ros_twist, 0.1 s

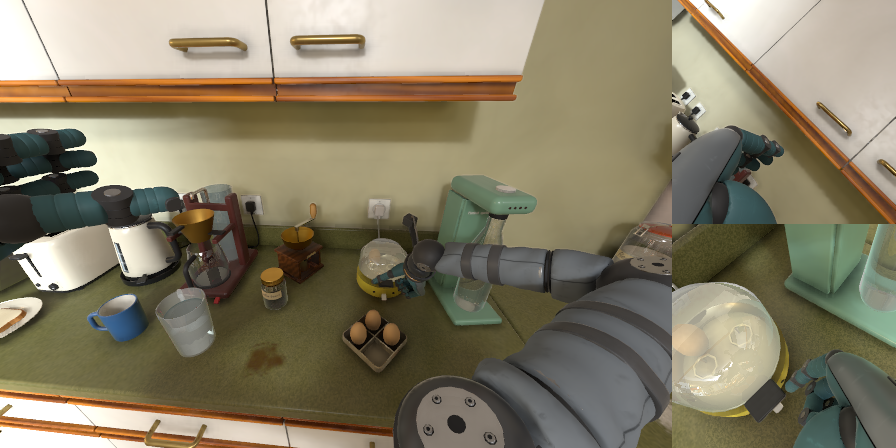R 259 -571 114, 70 3 -71, -44 -77 -46, 55, tips 15 -1 124, 15 94 125, 6 44 74, -10 40 67, -21 39 60. L 323 -120 509, 8 -100 4, -98 -8 -20, 96, tips 15 12 123, 21 -106 124, 4 -106 125, -13 -107 122, -28 -104 102. Camera 102 -79 548, 50 -74 -45, -83 -56 0

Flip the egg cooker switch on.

right_twist: {linear: {x: -0.021, y: -0.022, z: -0.033}, angular: {x: 0.52, y: -0.35, z: -0.26}}
right_gripper: {position: 0.055}
right_thumb: {thumb_x: 0.000, thumb_y: 0.000, thumb_z: 0.000}
right_index: {index_x: 0.000, index_y: 0.000, index_z: 0.000}
right_middle: {middle_x: 0.000, middle_y: 0.000, middle_z: 0.000}
right_ring: {ring_x: 0.000, ring_y: 0.000, ring_z: 0.000}
right_little: {little_x: 0.000, little_y: 0.000, little_z: 0.000}
left_twist: {linear: {x: 0.000, y: 0.000, z: 0.000}, angular: {x: 0.00, y: 0.00, z: 0.00}}
left_gripper: {position: 0.096}
left_thumb: {thumb_x: 0.000, thumb_y: 0.000, thumb_z: 0.000}
left_index: {index_x: 0.000, index_y: 0.000, index_z: 0.000}
left_middle: {middle_x: 0.000, middle_y: 0.000, middle_z: 0.000}
left_ring: {ring_x: 0.000, ring_y: 0.000, ring_z: 0.000}
left_little: {little_x: 0.000, little_y: 0.000, little_z: 0.000}
